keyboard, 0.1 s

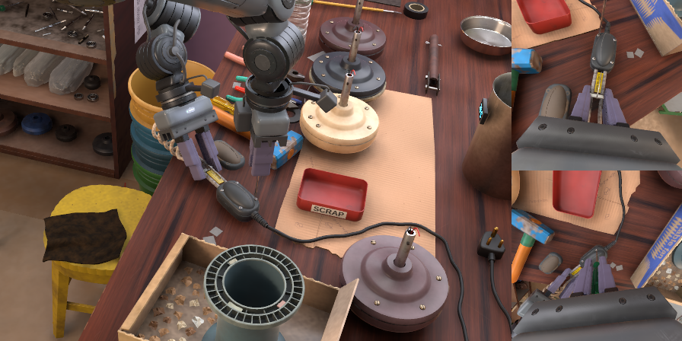R 68 671 773, 0 100 0, 18 0 -98, 13. L -18 760 850, 42 77 -48, -75 0 -66, 25. Camera 782, 6 66 75, 100 -9 0

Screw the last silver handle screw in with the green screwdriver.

R> s1 q12 x12 L> x25
